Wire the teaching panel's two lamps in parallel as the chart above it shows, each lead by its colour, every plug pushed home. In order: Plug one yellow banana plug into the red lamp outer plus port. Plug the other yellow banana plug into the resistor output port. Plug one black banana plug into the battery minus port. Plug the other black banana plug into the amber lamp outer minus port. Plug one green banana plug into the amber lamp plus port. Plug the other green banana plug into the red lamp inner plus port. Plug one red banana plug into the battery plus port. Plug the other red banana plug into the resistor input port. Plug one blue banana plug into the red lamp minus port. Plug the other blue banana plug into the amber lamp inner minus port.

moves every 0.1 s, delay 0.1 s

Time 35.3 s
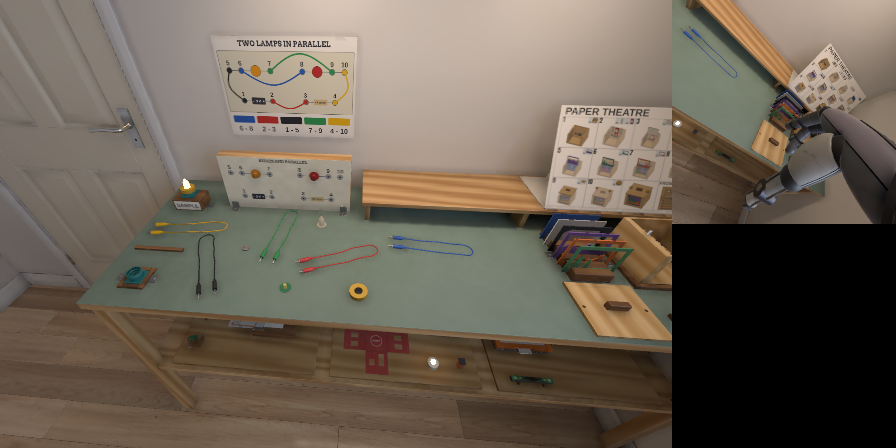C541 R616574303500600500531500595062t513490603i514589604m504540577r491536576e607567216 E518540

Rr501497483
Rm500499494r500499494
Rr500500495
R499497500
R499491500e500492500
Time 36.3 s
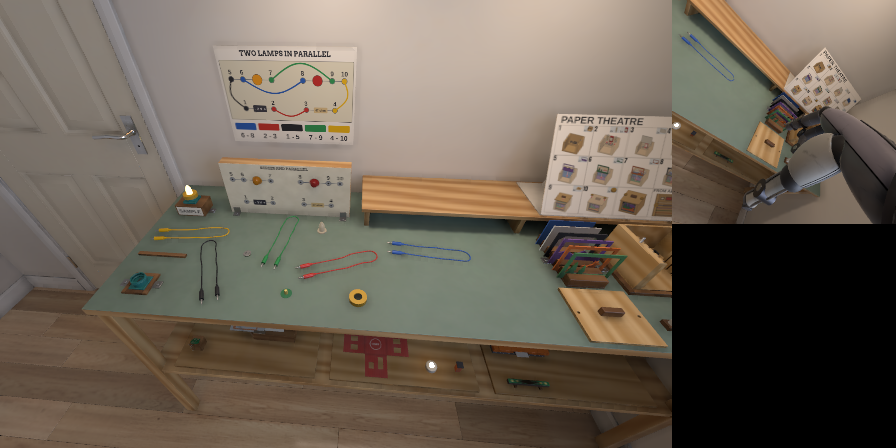C541 R616573303500600500531500595061t513489603i513589604m505536563r491533555e607566216 E518540

R499469501e500470500
R499472501e500471499
R499476500e500474498
R499484500e500482498
hold
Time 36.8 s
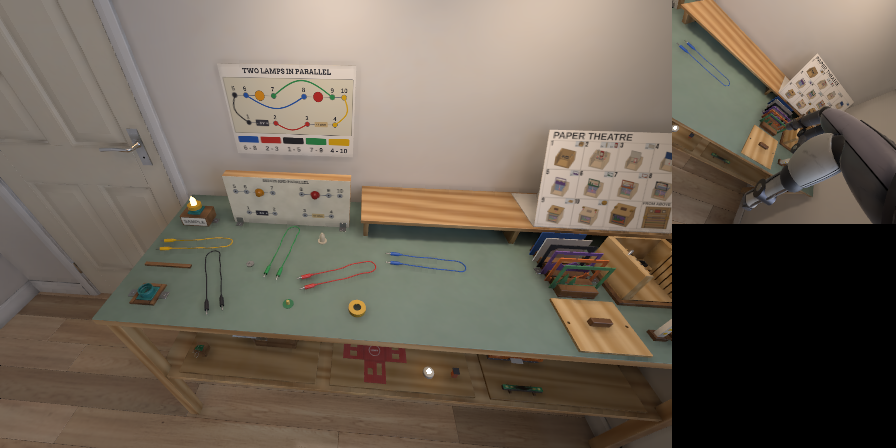C541 R616574303500600500531500595061t513489603i513589604m505536563r491533555e607567216 E518540

hold
hold
hold
R498499500 B501501501
B505505505
B510512511
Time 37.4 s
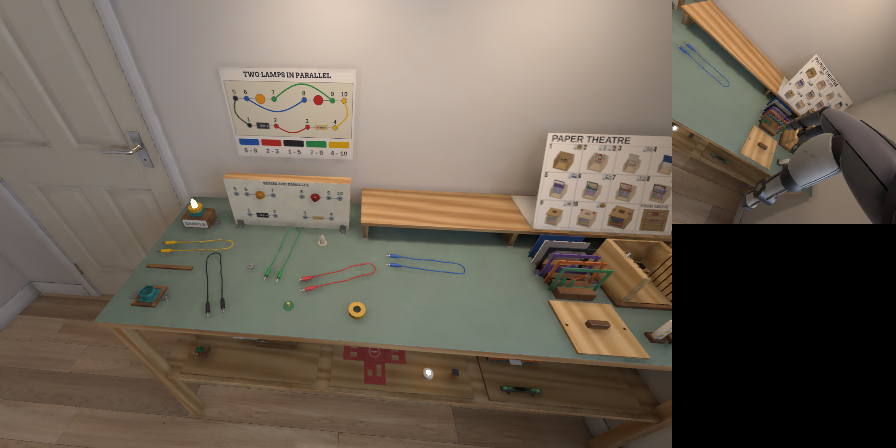C541 R616574303500600500531500595061t513489603i513589604m505536563r491533555e606567217 E518540

B517520517
B523527524
B528533530
B532539535
B535544539
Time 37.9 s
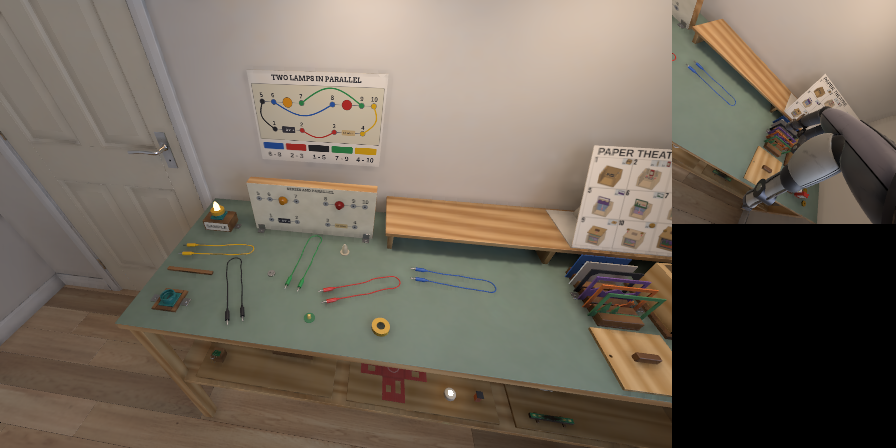C541 R615574303500600500531500595061t513489603i513589604m505536563r491533555e605567220 E518540

B538548542
B541551545
B543553546
B543554547
B543553547
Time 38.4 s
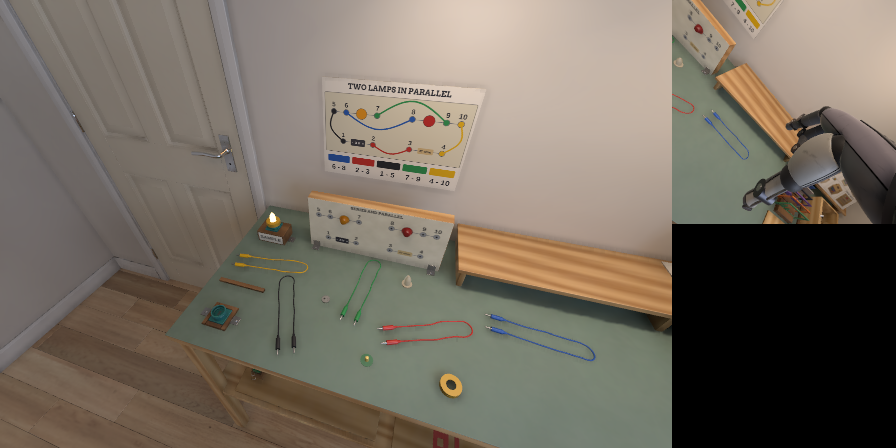C541 R616574303500600500531500595061t513489603i513589604m505536563r491533555e604567221 E518540

B542552546
B540550544
B537546541
B533541537
B529536532
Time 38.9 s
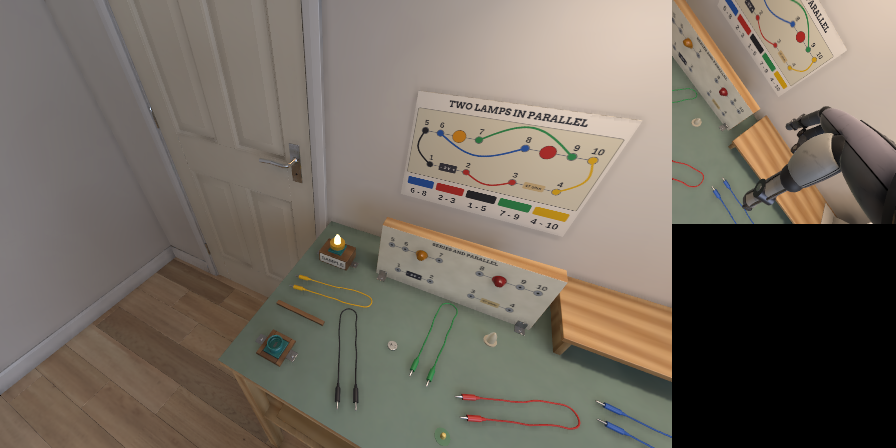C541 R616574303500600500531500595061t513489603i513589604m505536563r491533555e605567219 E518540

B525530527
B520523521
B514516515
B508509508
hold
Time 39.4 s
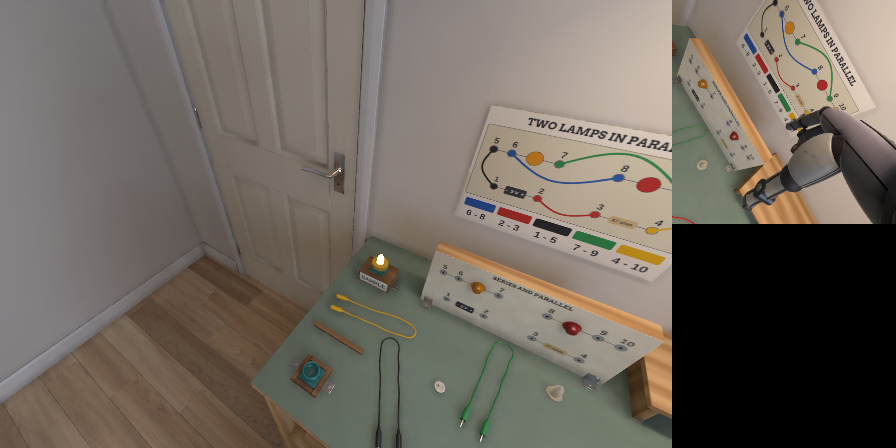C541 R616574303500600500531500595061t513489603i513589604m505536563r491533555e607567215 E518540

hold
hold
hold
hold
hold
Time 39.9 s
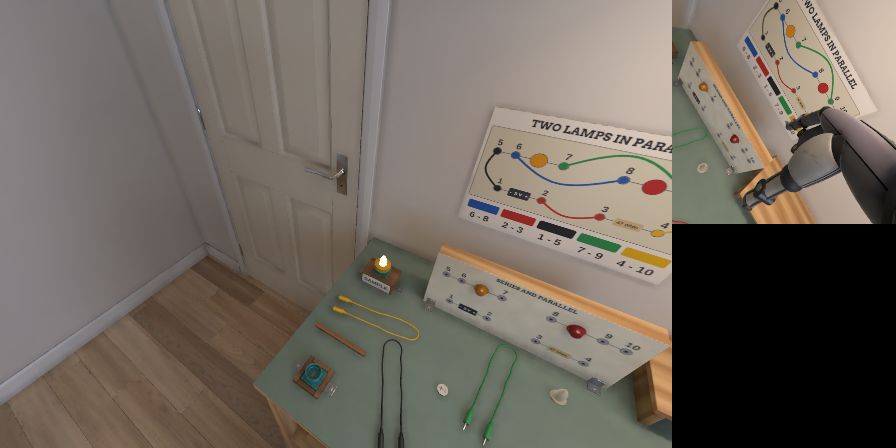C541 R616574303500600500531500595061t513489603i513589604m505536563r491533555e606567216 E518540

R499499500
hold
hold
hold
E499500
E484505
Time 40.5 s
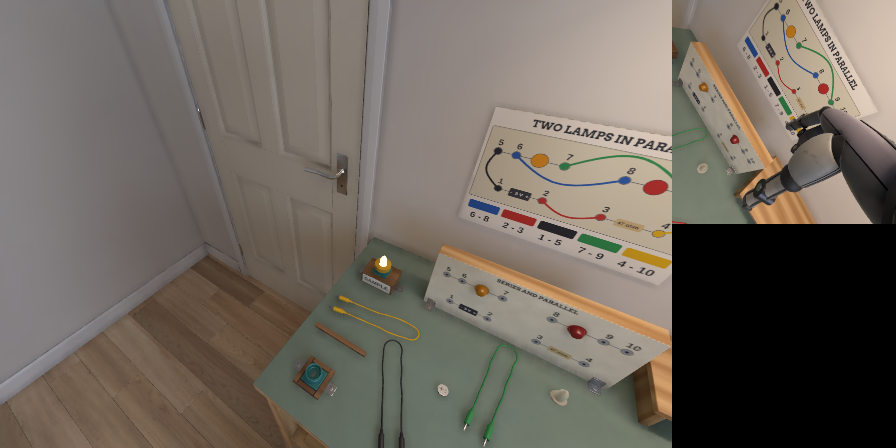C541 R616574303500600500531500595061t513489603i513589604m505536563r491533555e607567216 E518540

E457515
E422527
E393537
E377542
E377542
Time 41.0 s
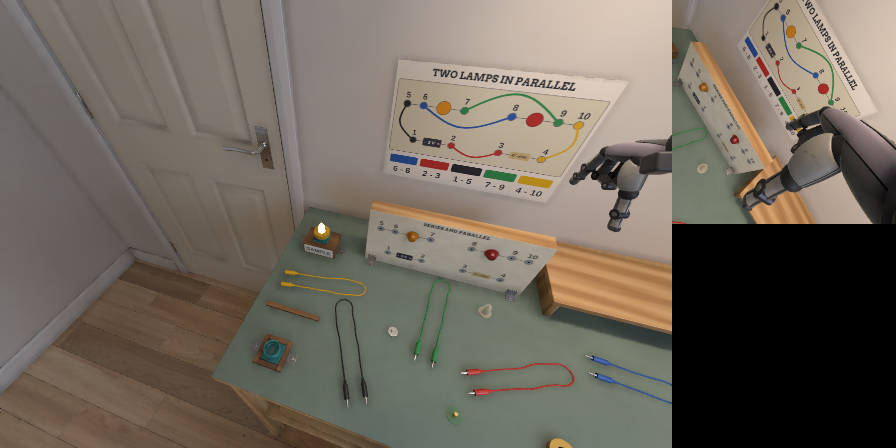C549 R578571344500600500491500600061t513489603i513589604m505536563r491533555e604564261 E495548

E394536
E425525
hold
hold
hold
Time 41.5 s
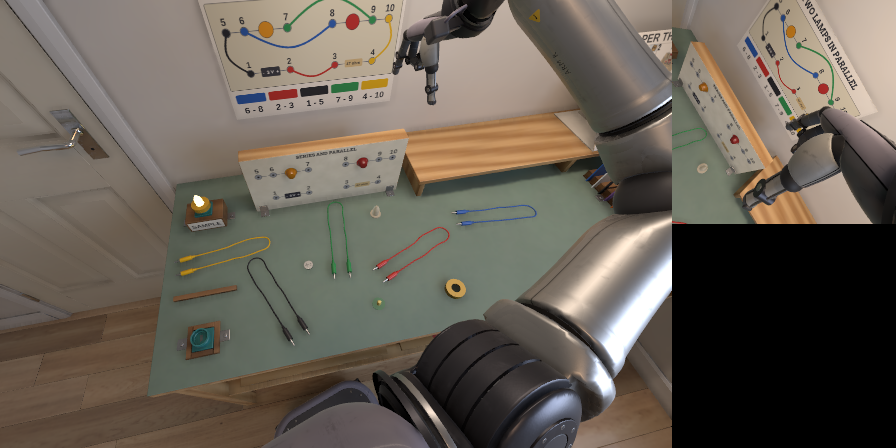C556 R529569367500600500453500588061t513489603i513589604m505536563r491533555e585562300 E472556

hold
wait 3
R494503498t500508501i500493501
R488508496499501501500t500511498i500489497
R477516493499502502500t500512493i500486490
R467524490498503504500t500512488i500488487
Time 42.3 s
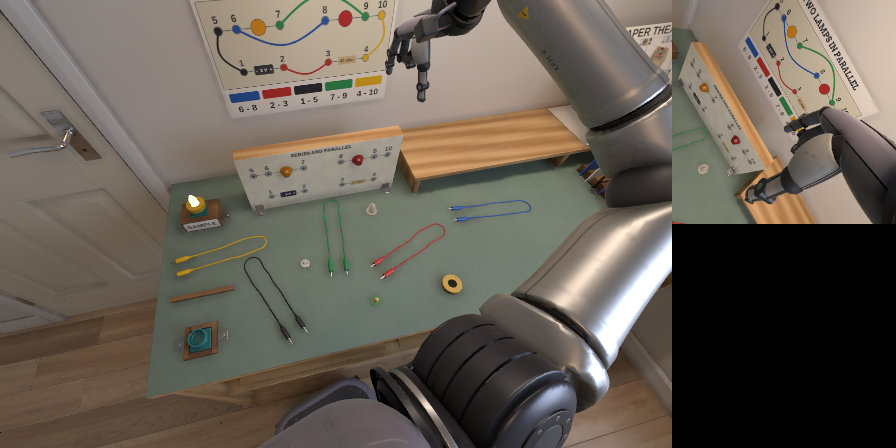C556 R526571367499600499453500588046t513499603i513578603m505536563r491533555e585562301 E472556

R456532486498503505500t500511489i500490491
R448539484497504506500t501512493i501491496
R444542482497504506500t500502499i500499499m500500499
R442544482497504507500t501511497i502489497m500500498r500501498
R442544482497504507500t500502499i500497499m500500499r500501500
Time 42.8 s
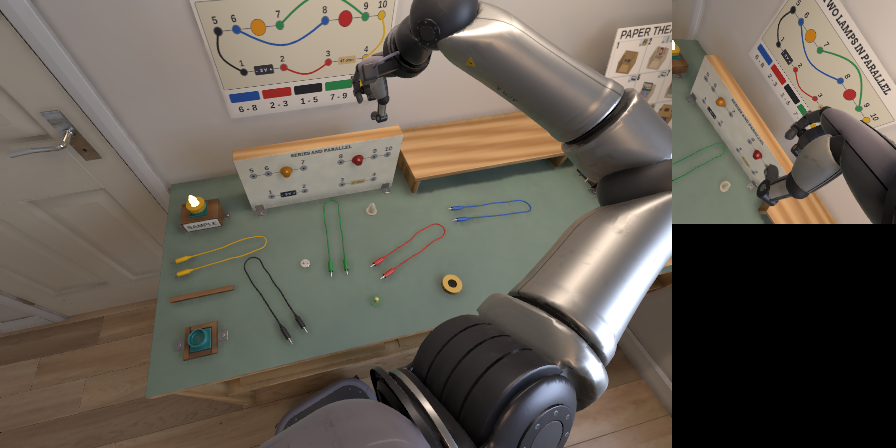C556 R508584362493600496458500591025t513513592i513565592m505536562r491534555e582561304 E472556

R442544481497504507500t500509497i501491497m500500498r500500499
R442544481497504508500t500498500i500503501m500500501r500500501
R442545481497504508500
R442545481497504508500t500497501i499504502r500500501
R442545481497504507500e459496526
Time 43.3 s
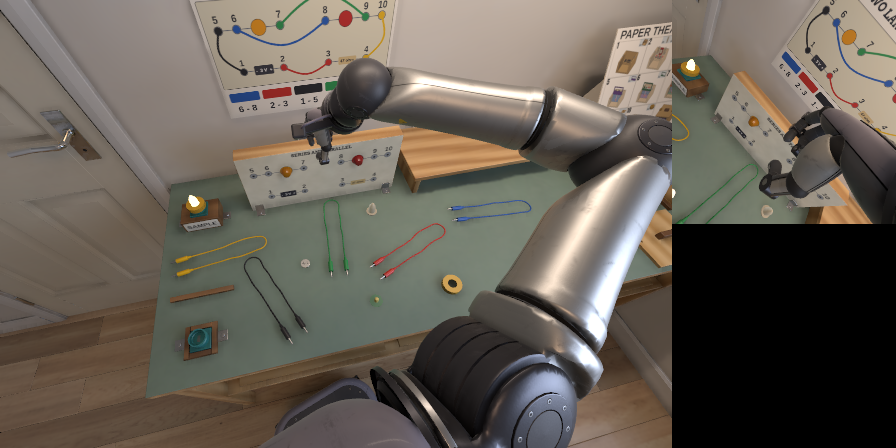C556 R485602355483598493463500593019t514517590i514561591m505536562r491534555e571557312 E472556

R441544481498504507500
R441544481498505507500
R441544481498505508500
R441544481498505508500
R442544481498504508500e444522520
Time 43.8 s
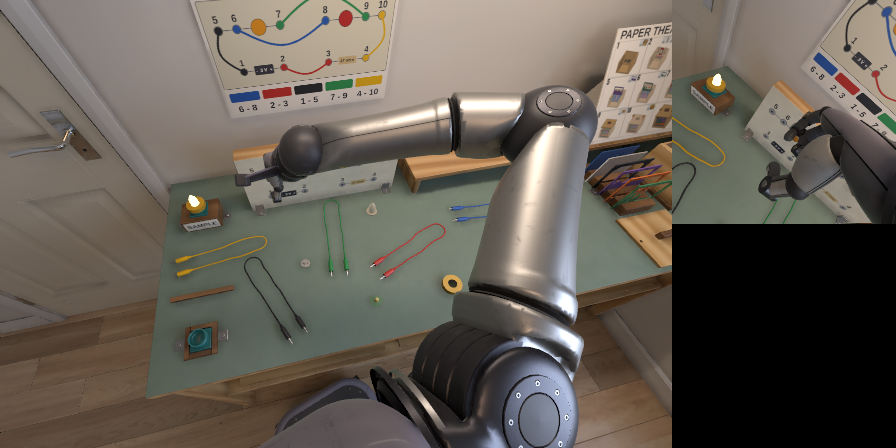C556 R462620348473596491469500595019t513517591i514562592m505536563r491534555e551558322 E472556

R442544481498504508500
R442544481498504508500
R442544481498505508500
R441544481499505508500
R442544481499505508500
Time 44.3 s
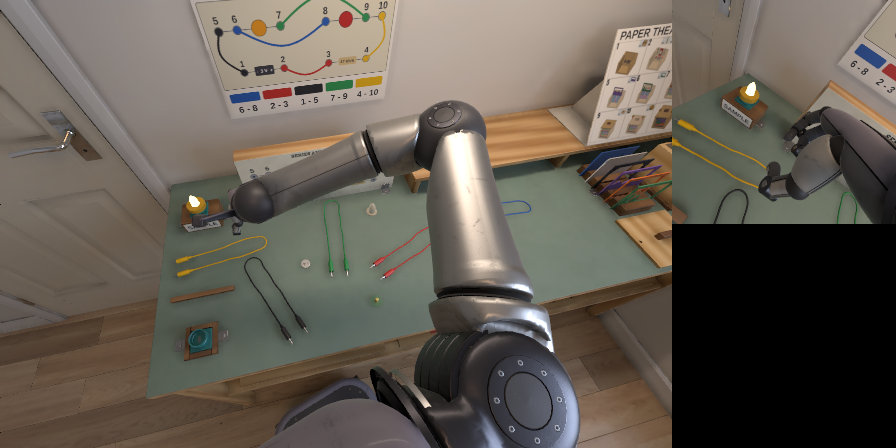C556 R439638341463592490475500597019t513517591i514562592m505536563r491534555e528569327 E472556

R442544481499505508500e443543491
R443544482499504507500e446545486
R449546484499504507500e451546482
R456547486499504506500e457545479
R468545490e466541479
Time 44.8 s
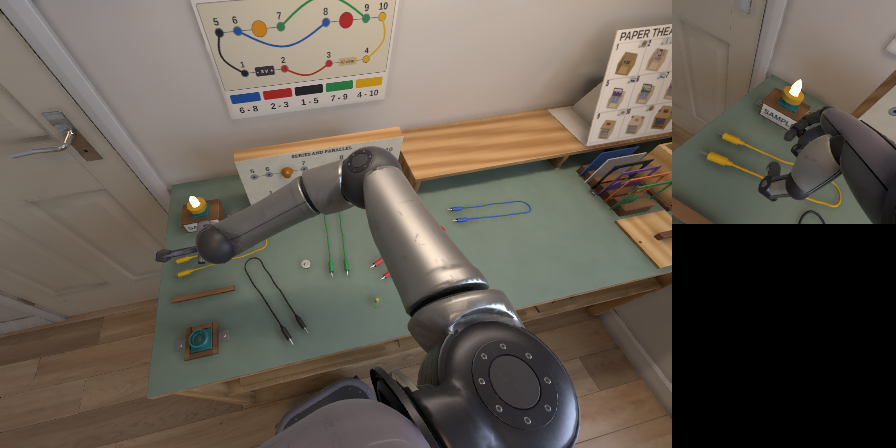C556 R416656334454588490480501598019t513517591i514562592m505536563r491534555e507586322 E472556

R479542493500502503500
R489533497
R496524499501501501500
R499514500
hold
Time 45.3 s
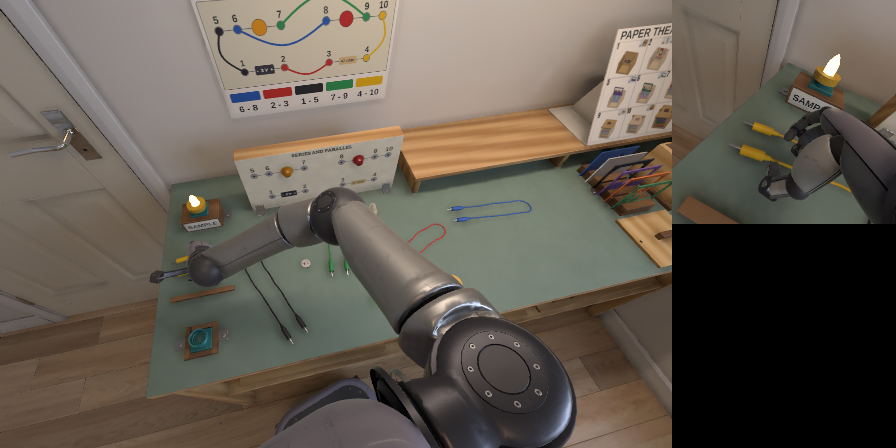C556 R409670332451587491482500598019t513517591i514562592m505536563r491534555e500596316 E472556

hold
hold
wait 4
R500498499
hold
hold
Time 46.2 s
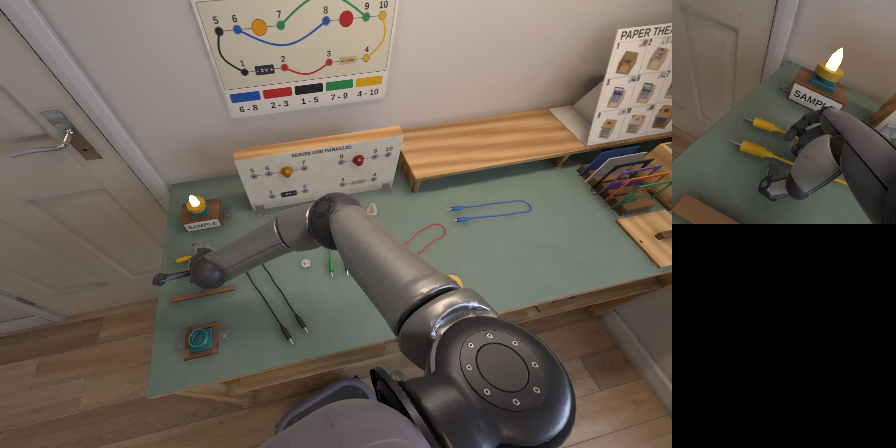C556 R409672332451587491483500598019t513517591i514562592m505536563r491534555e500597316 E472556

hold
hold
R500501499t501505500i501495500
R500502499
R499504499i501495500
R499505499t500502500i500497500
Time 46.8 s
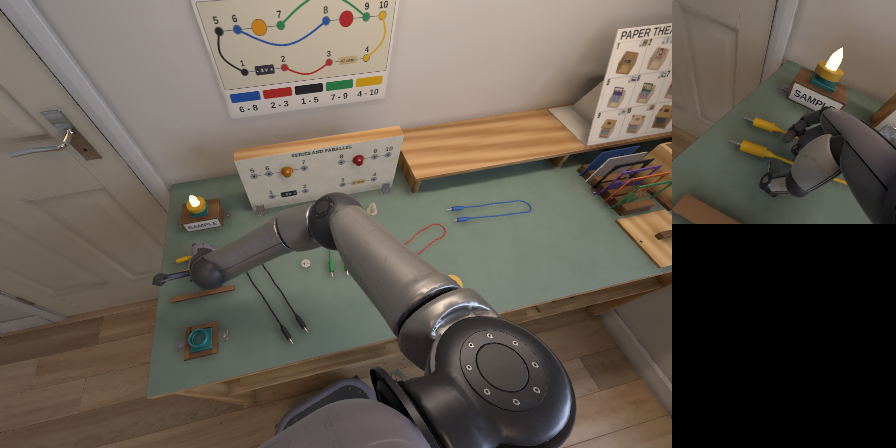C556 R409672332451587491483500598013t514521591i515557592m505536563r491534555e500597316 E472556

R498507498500501500500
R498507498
R497508498t500502499i501496498m500500499r500500499
R496508498t500501500i500499500m501500500r500499500
R496507498t500502499i500497499r500500499
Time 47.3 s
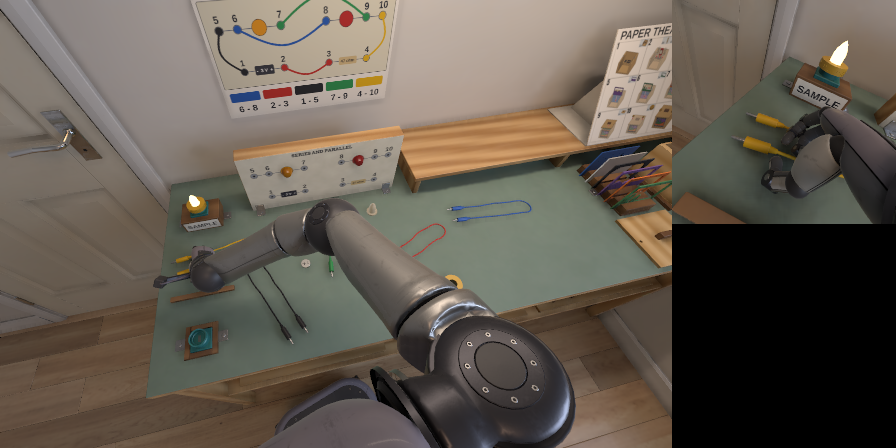C556 R408675331451587492483500599009t514524590i515554591m505536562r492534555e498599314 E472556

R496506499t500500501i499502501r500500501
hold
Rt500499501m499500500
hold
Rt500498501
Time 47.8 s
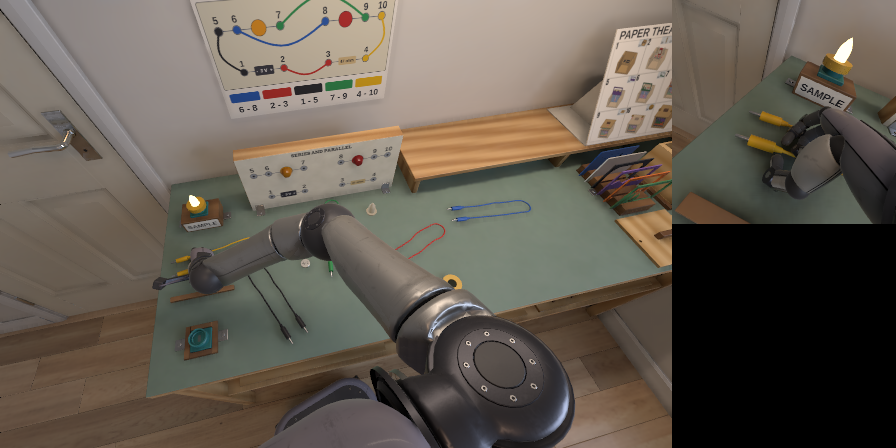C556 R407676332451587492484500599008t514524590i515554591m505536562r491534556e497600313 E472556

Ri500502501
hold
Rt500498502
hold
R499502498i499503501
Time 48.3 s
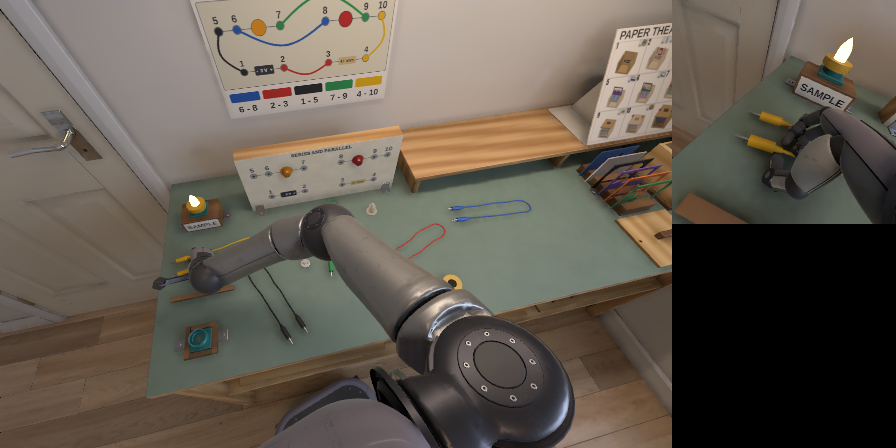C556 R407676332451587492484500599009t515524590i515555591m505536562r491534556e497600313 E472556

R499501498
hold
hold
Rt499497502
Ri499501501
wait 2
Rt500504500i501495500
hold
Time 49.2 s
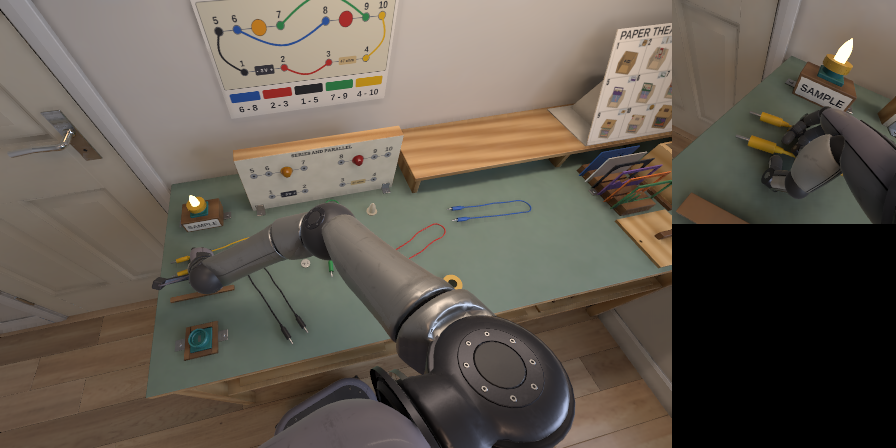C556 R407676331451587492484500599009t515524591i514555592m505536562r491534556e497600313 E472556

Ri501495500
Ri500495500
Rt499502500i500495500
Ri500495500
Rt499502500i500495500
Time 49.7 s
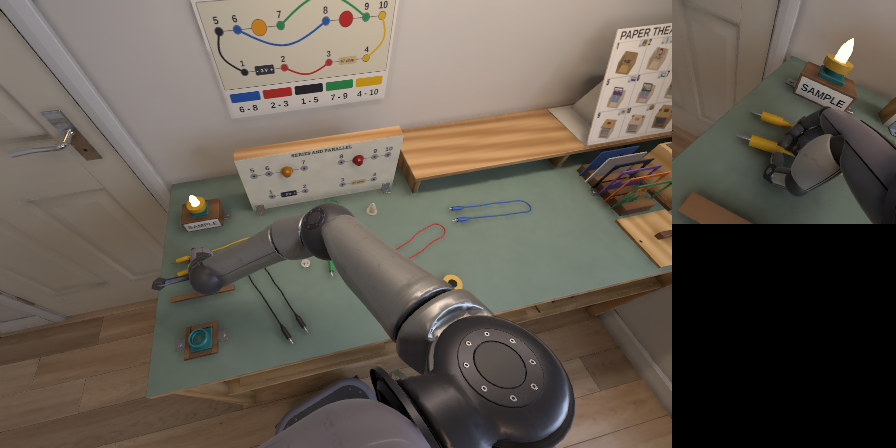C556 R407676331451587492483500599001t515528591i515548592m505536562r491534556e497600313 E472556

Rt500503500i501495500
Rt499500500i500499500
Rt500502498i501498498m500501499r500500499
Rt500505497i501496496m500500498r500500497
Rt500506497i501495496m500500497
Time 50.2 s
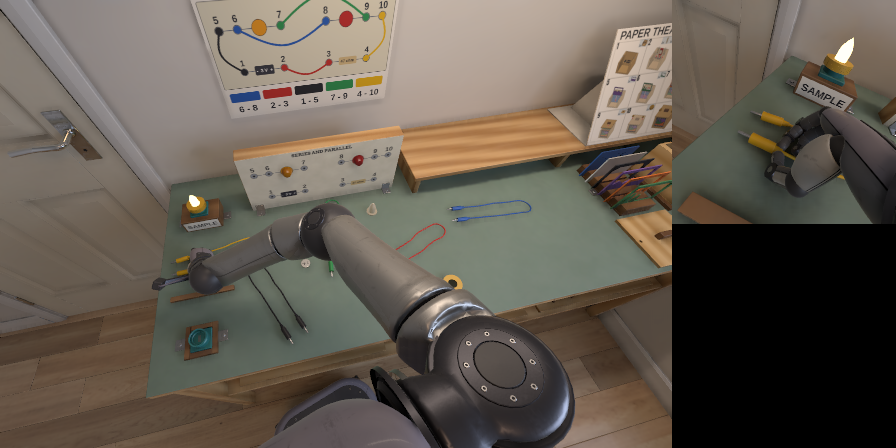C556 R407676331451587492483500599000t515529589i516545591m505537561r491534555e497600313 E472556

Rt500506498i501494497r500500498
Rm500500497r500500498
Rr500500498
Rm501500497r500500498
Rr500500498
hold
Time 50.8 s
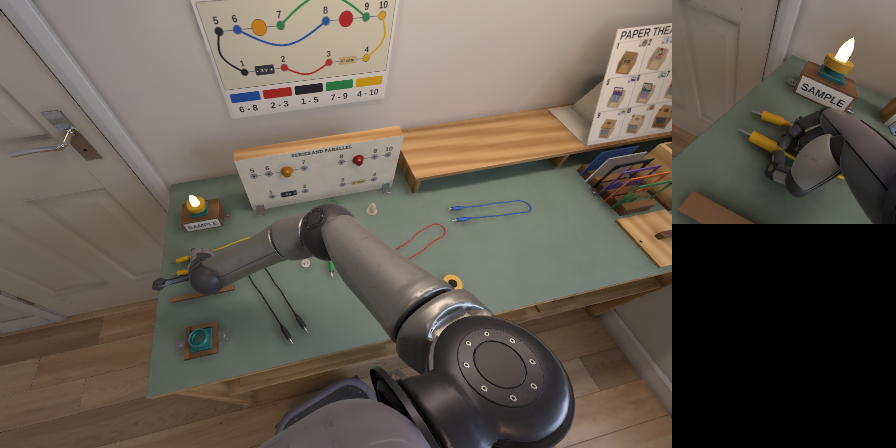C556 R407676331451587492483500599000t515530590i517544591m506536556r492534550e497600313 E472556

Rt500506498m500500498r500501498
R500499500
R500497500
R500491500m500501499r500501498
R500482499t500504498i500496498m500501499
R502471500t500502499i500497499r500501499
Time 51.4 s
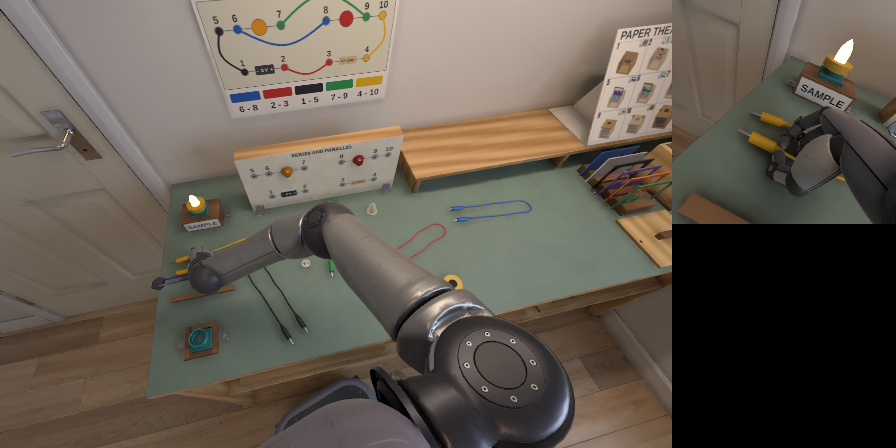C556 R407674331451587492484500599000t515530590i517544591m506537554r491536547e498598314 E472556

R506462501500502500500m500500501r500500501
R513455504499505499500i500497499m500500502r500500502e516473517
R522451508498509498500t500503499r500499502
R533451512497513498500
R543453516497517498500t500504498i500496498
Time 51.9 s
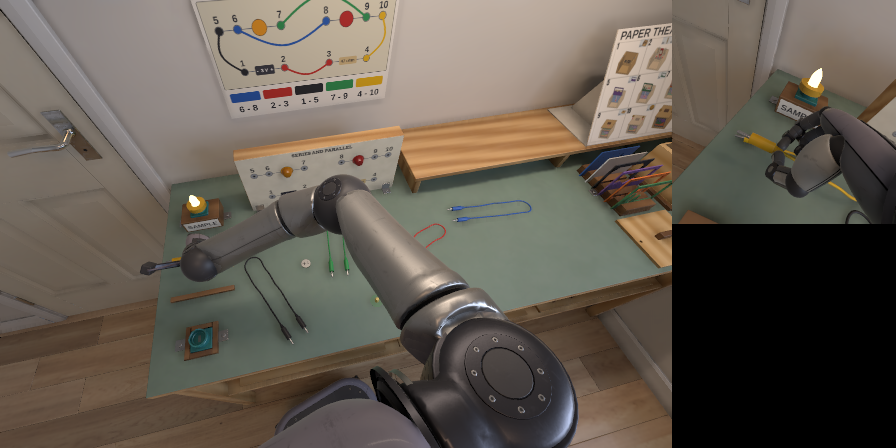C556 R413657334451587495492502600000t515529590i516544592m506537555r491535549e504588320 E472556

R550455518496520498500t501505498i501495498r500500499
R554457520496521497500t501506497i501495497m500500499r500501499
R556458521495522497500i501494497m500500498r500501498e543474512
R556458521495522497500t501507497i501494496
R557458521495522498500
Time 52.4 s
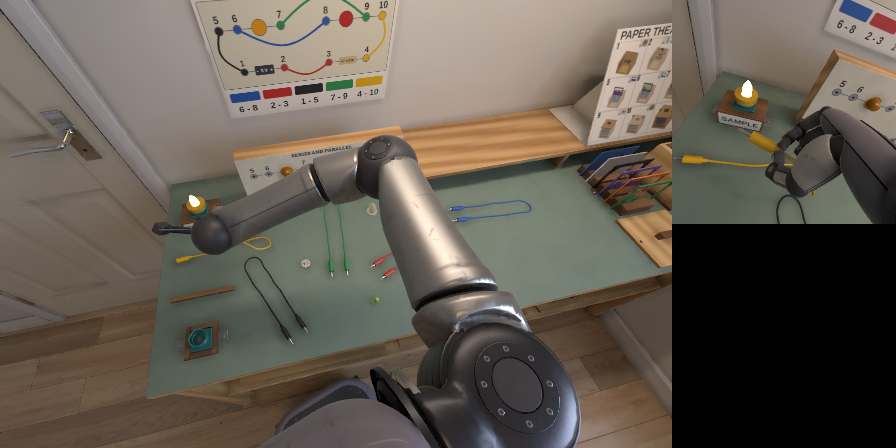C556 R434640342454588503520507598000t515530590i516544592m506537554r491536547e520576326 E472556

R556457521495522498500
R556458521495522499500
R556458521495522499500e544483498
R556458521495522499500e543485496
R556458521495522499500
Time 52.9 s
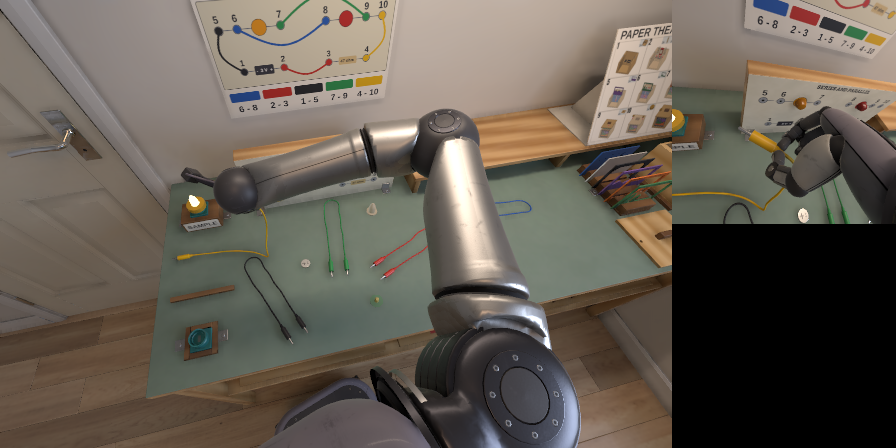C556 R456624351456589510548513587000t515530590i516544591m506537553r491536547e538568326 E472556

R556460521494522500500
R557464520494522500500
R559473519495522501500
R561484518495522501500
R562496516495522501500i501495497m500501499
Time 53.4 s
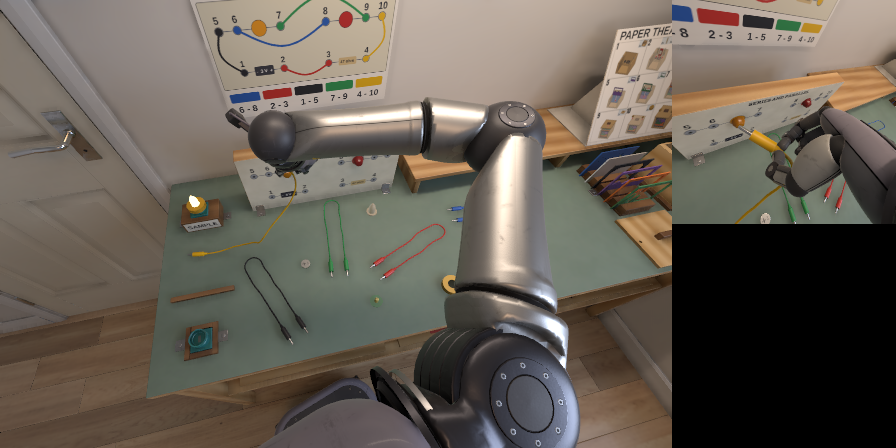C556 R480611360460590516571520567000t515530590i516544591m506537553r491536547e554564322 E472556

R564507515495522501500t500504498i500497498
R566515514495522501500t500503499i500497499m500500501r500500501
R567520513496522502500m500499502e539517481
R567521513496522502500m500499503r500499502
R567522513496522503500
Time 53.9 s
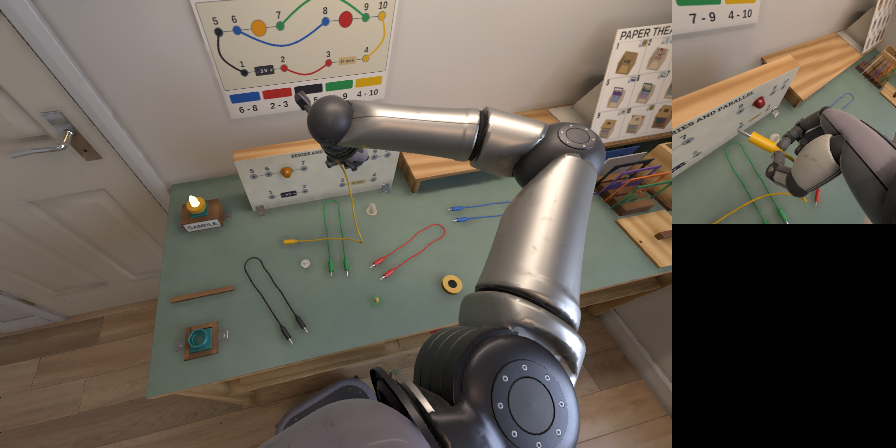C556 R506617366463590522587526542000t515530591i516544592m506537554r491536548e569568316 E472556

R567522514496521503500
R566522514496521503500
R562523514497520503500
R554525516497518502500
R541529519498514502500
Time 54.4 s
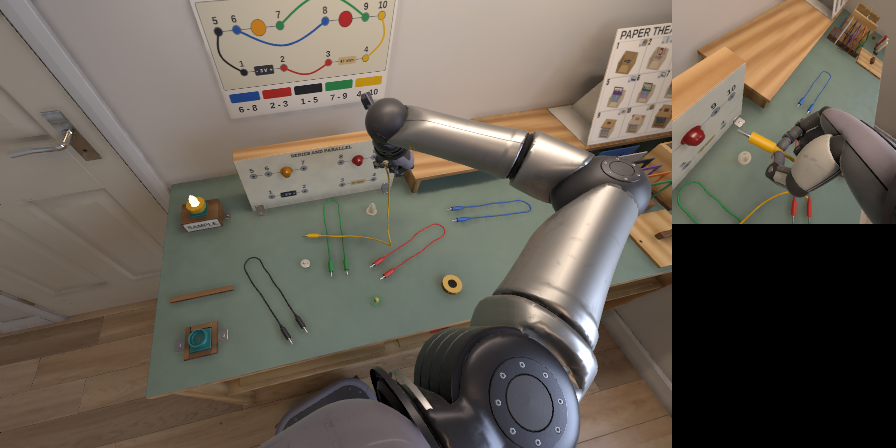C556 R531626373466590527594531514000t515530591i516544592m506537556r491535549e580573308 E472556

R525533522499509501500
R512534524500505501500t500504498
R503533524500503500500t500505498i501495497
R498528521t501506498m500500499
R497521515t501506497i501494496r500501499
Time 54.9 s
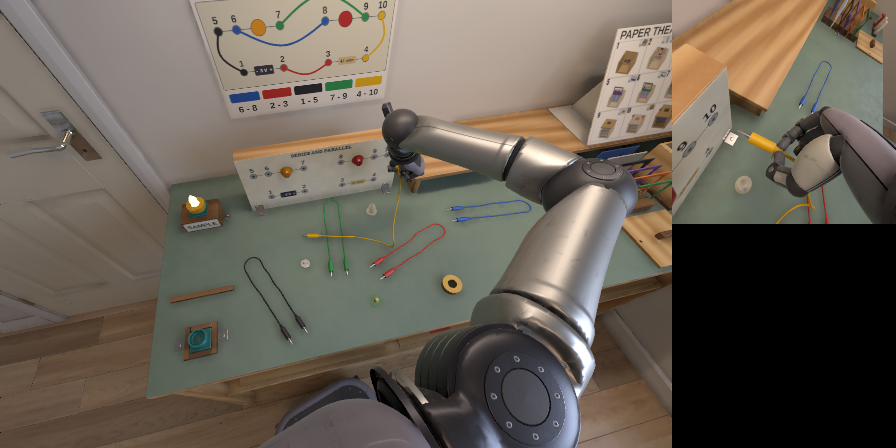C556 R538639382467590529594533506000t514530591i516544592m506537555r491535549e576574311 E472556

R497514510t501507497m500501498r500501498
Rt500506497
Rt501504498i501496498
Rm500500501r500500501
Rm500499502
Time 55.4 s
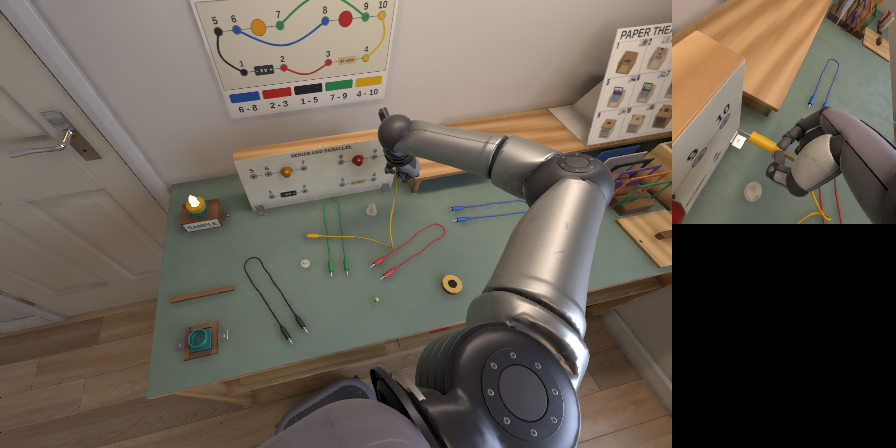C556 R537643385467590529594533506000t515530591i516544592m506538554r491536548e573575313 E472556

Rr500499502
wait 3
R499499499
hold
hold
R499499501502499500500
R499499504504497501500
R500498506505496501500
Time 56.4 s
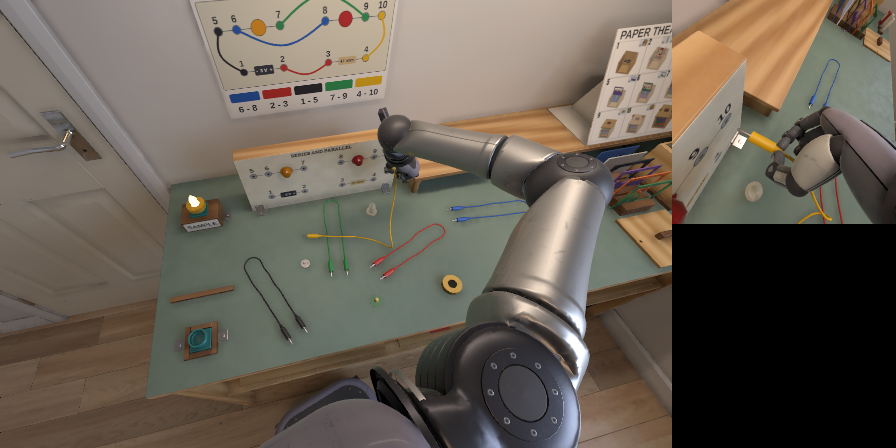C556 R537643385467589530594533507000t515530591i516544592m506537555r491535549e574575313 E472556

R500498507505496501500
R499498508
R498499508
R498499508
R498499506501500500500
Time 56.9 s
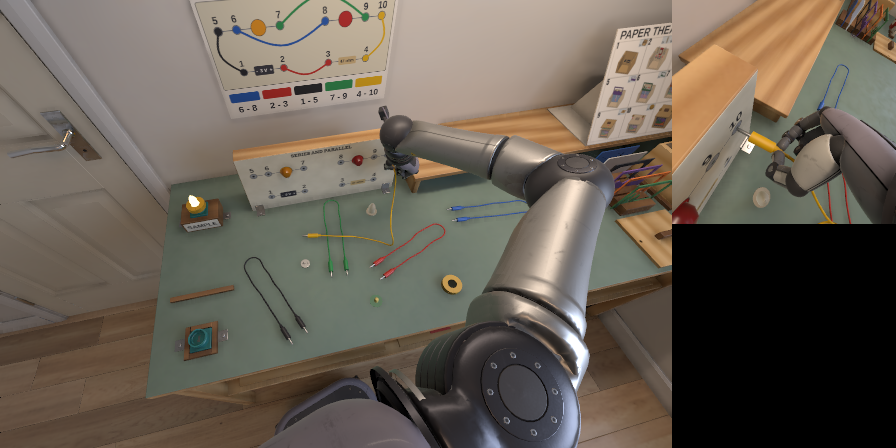C556 R537642389465588533594533512000t515530591i516544592m506537555r491535549e573575313 E472556

R498499504
hold
R499499501t500504498
Rt501505498i501495497
Rt501506498m500500499r500501499
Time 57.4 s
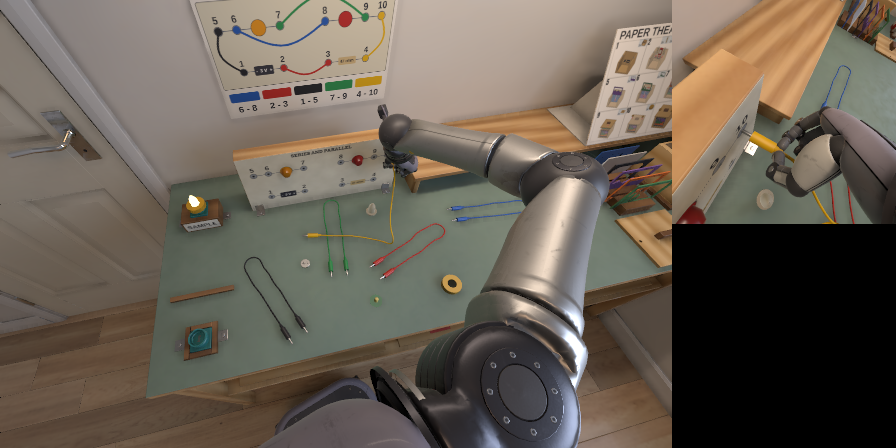C556 R536642390465587533594533512000t514530590i516544592m506537555r491535549e572575314 E472556

Rt501506497i501494496m500501498r500501498
Rt501507497i501493496
R499499503
R498498507m500500499r500500499
R496498510
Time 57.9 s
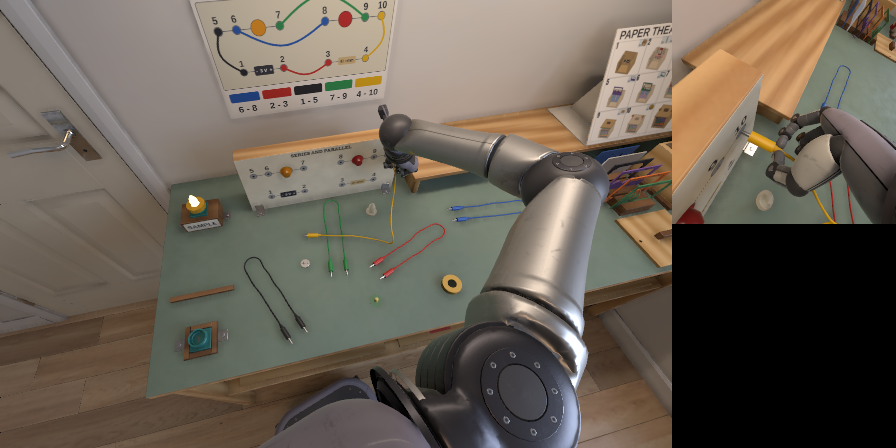C556 R537642390465587533594533512000t515530591i519544592m506538553r491536547e572575315 E472556

R495498511
R493498512
R493498513
R493498513
hold
